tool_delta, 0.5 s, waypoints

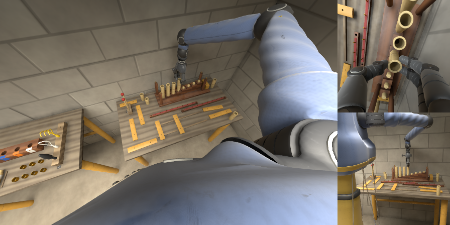R 96 718 782, -1 100 1, -50 -1 87, 25, tips 0 -24 176, 15 23 178, -15 25 178. Base. Head -16 58. Camera 923, 0 85 52, 100 0 0

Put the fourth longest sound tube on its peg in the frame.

R500500512501500500486t500513495i500490496m500489496 B500500500
